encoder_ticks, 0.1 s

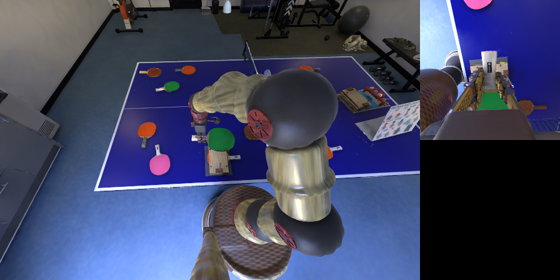R joints -27 -1 34 103 0 44 -61, 458 215 338, 0 0 -100, 100 -5 0, 29. Torso joints 324. Base. Head -3 60. Camera 42 191 1038, 49 -3 -87, -5 -100 0
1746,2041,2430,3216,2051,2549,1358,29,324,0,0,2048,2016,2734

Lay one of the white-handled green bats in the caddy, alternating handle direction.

1737,2031,2431,3226,2050,2548,1339,0,324,0,0,2048,2015,2734
